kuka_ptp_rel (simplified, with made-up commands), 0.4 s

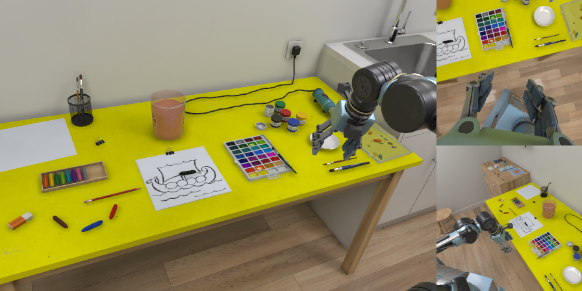R joints -51 -27 90 -7 72 35, 529 292 267, 27 18 -95, 31 -95 -9, 74. Camera -344 322 861, 76 25 -61, 36 -93 8

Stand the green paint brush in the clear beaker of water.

PTP_REL {A1 4.65, A2 5.51, A3 13.21, A4 1.52, A5 -11.37, A6 -14.82}
GRIP(54.2)
